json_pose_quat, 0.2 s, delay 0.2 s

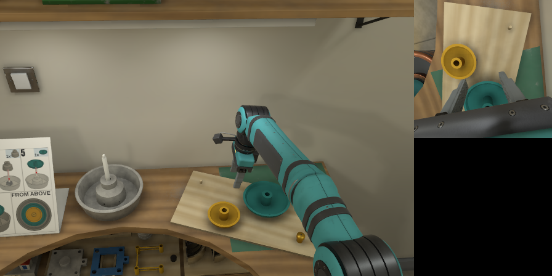R 562 336 133, -6 14 -99, 92 38 0, 61. Camera -332 165 1034, 74 22 -64, 31 -95 3
{"arm": {"position": [0.562, 0.336, 0.133], "rotation": [0.064, -0.553, -0.830, -0.041], "gripper": 0.061}}

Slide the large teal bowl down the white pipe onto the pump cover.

{"arm": {"position": [0.590, 0.237, 0.105], "rotation": [0.006, -0.555, -0.832, -0.004]}}
